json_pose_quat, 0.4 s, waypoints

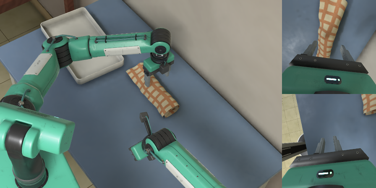R 421 112 126, -6 49 -87, 99 12 0, 29. L 640 373 83, 0 -1 -100, 99 13 0, 82. Camera 10 -555 1503, 31 50 -81, 88 -47 4
{"right": {"position": [0.421, 0.112, 0.126], "rotation": [0.194, -0.640, -0.724, -0.169], "gripper": 0.029}, "left": {"position": [0.640, 0.373, 0.083], "rotation": [0.004, 0.659, 0.752, -0.001], "gripper": 0.082}}

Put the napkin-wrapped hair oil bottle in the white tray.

{"right": {"position": [0.422, 0.112, 0.126]}, "left": {"position": [0.637, 0.372, 0.073], "rotation": [0.003, 0.659, 0.752, -0.003]}}
